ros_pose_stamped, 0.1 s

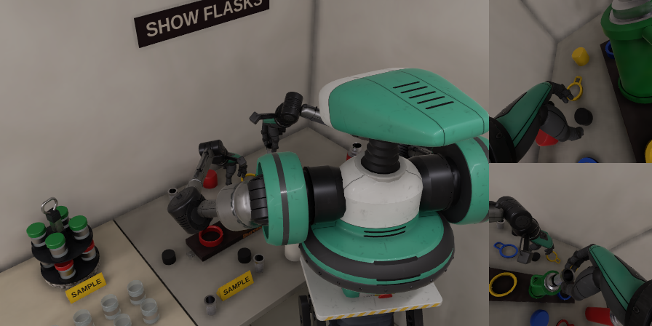R 480 145 271, 1 2 -100, 98 21 2, 27, tips 15 24 124, 24 66 126, 7 66 125, -10 43 56, -22 42 51. L 579 256 68, 0 0 -100, -79 61 0, 62, tips 15 -8 125, 23 -86 126, 6 -85 126, -9 -40 66, -21 -39 60. Base. Camera -726 345 1116, 80 -7 -60, -12 -99 -3
right_pose: {position: {x: 0.4803, y: 0.1453, z: 0.2706}, orientation: {x: -0.630, y: -0.776, z: -0.011, w: 0.002}}
right_gripper: {position: 0.0268}
right_thumb: {thumb_x: 0.0154, thumb_y: 0.0244, thumb_z: 0.1244}
right_index: {index_x: 0.0237, index_y: 0.0660, index_z: 0.1255}
right_middle: {middle_x: 0.0065, middle_y: 0.0664, middle_z: 0.1251}
right_ring: {ring_x: -0.0099, ring_y: 0.0428, ring_z: 0.0558}
right_little: {little_x: -0.0219, little_y: 0.0419, little_z: 0.0509}
left_pose: {position: {x: 0.5787, y: 0.2564, z: 0.0683}, orientation: {x: -0.440, y: 0.898, z: -0.001, w: 0.001}}
left_gripper: {position: 0.0622}
left_thumb: {thumb_x: 0.0153, thumb_y: -0.0082, thumb_z: 0.1246}
left_index: {index_x: 0.0235, index_y: -0.0855, index_z: 0.1255}
left_middle: {middle_x: 0.0062, middle_y: -0.0853, middle_z: 0.1255}
left_ring: {ring_x: -0.0095, ring_y: -0.0404, ring_z: 0.0663}
left_little: {little_x: -0.0208, little_y: -0.0390, little_z: 0.0596}
base: {forward: 0.0000, left: 0.0000, turn_left: 0.000}

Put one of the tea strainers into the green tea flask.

right_pose: {position: {x: 0.4807, y: 0.1445, z: 0.2543}, orientation: {x: -0.630, y: -0.777, z: -0.013, w: 0.002}}
right_gripper: {position: 0.0123}
right_thumb: {thumb_x: 0.0164, thumb_y: 0.0372, thumb_z: 0.1214}
right_index: {index_x: 0.0227, index_y: 0.0600, index_z: 0.1244}
right_middle: {middle_x: 0.0064, middle_y: 0.0611, middle_z: 0.1232}
right_ring: {ring_x: -0.0100, ring_y: 0.0430, ring_z: 0.0556}
right_little: {little_x: -0.0215, little_y: 0.0419, little_z: 0.0510}
left_pose: {position: {x: 0.5787, y: 0.2562, z: 0.0684}, orientation: {x: -0.440, y: 0.898, z: -0.001, w: 0.001}}
left_gripper: {position: 0.0624}
left_thumb: {thumb_x: 0.0153, thumb_y: -0.0079, thumb_z: 0.1246}
left_index: {index_x: 0.0235, index_y: -0.0859, index_z: 0.1255}
left_middle: {middle_x: 0.0069, middle_y: -0.0855, middle_z: 0.1255}
left_little: {little_x: -0.0204, little_y: -0.0390, little_z: 0.0596}
base: {forward: 0.0001, left: 0.0001, turn_left: 0.000}
